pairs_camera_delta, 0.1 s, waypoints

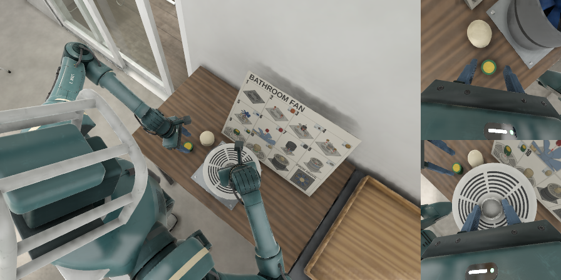R 71 94 918, -9 -4 99, 96 -27 8, 48. L -91 10 1073, 46 36 81, -4 92 -39, 59. Base. Camera 1051, -4 -38 -92

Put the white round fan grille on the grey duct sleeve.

R: position x=-11 y=-19 z=+15 rotation rx=+0.3 ry=-1.3 rz=-3.0 grip=-9 | L: position x=+0 y=+0 z=+0 | base forward=+0 left=+0 turn_left=+0.0
